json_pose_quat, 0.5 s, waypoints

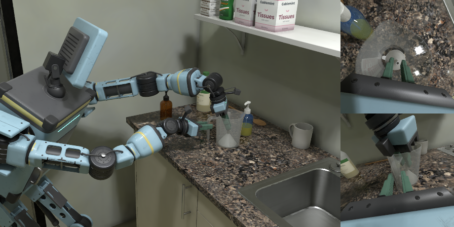R 688 259 100, 68 71 -18, 73 -69 2, 22. L 772 300 91, 38 2 -92, 6 -100 1, 20. Camera 917 -1180 777, -24 89 -40, 96 27 1
{"right": {"position": [0.688, 0.259, 0.100], "rotation": [0.248, -0.701, -0.309, -0.592], "gripper": 0.022}, "left": {"position": [0.772, 0.300, 0.091], "rotation": [0.004, -0.980, -0.031, -0.194], "gripper": 0.020}}

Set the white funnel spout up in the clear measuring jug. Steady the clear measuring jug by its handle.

{"right": {"position": [0.688, 0.259, 0.101], "rotation": [0.246, -0.705, -0.306, -0.590], "gripper": 0.018}, "left": {"position": [0.769, 0.298, 0.107], "rotation": [0.008, -0.981, -0.030, -0.193], "gripper": 0.032}}
